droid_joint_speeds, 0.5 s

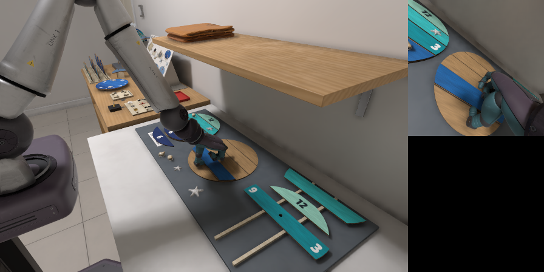R joints -15 44 -21 116 -31 -18 41, 539 -9 10, 0 -1 -100, 100 -5 0, 30, tips 16 16 107, 16 78 107, 6 43 74, -10 41 66, -21 39 60. Torso joints 646. Base. Camera 224 -547 492, 41 75 -52, 86 -50 -4

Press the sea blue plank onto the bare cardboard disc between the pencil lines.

[0.02, -0.04, 0.02, 0.00, -0.02, 0.03, 0.01, 0.79, 0.002, 0.012, -0.002, 0.002, -0.014, -0.001, 0.000, 0.000, 0.000, 0.000, 0.000, 0.000, 0.000, 0.000, -0.002, 0.000, 0.000, 0.000, 0.000]
